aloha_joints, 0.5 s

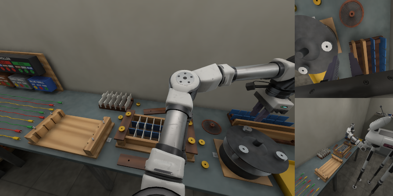R joints 1 109 86 78 72 98 10, 667 -386 1043, 0 0 -100, 100 -2 0, 26. Torso joints 607. Base. Camera 254 17 1410, 77 15 -63, 19 -98 0
[0.016, 1.903, 1.498, 1.362, 1.254, 1.706, 0.176, 0.23, 0.607, 0.000, 0.000, 0.000]

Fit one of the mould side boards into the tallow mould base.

[0.014, 1.904, 1.497, 1.365, 1.253, 1.706, 0.175, 0.23, 0.607, 0.026, -0.083, 0.001]
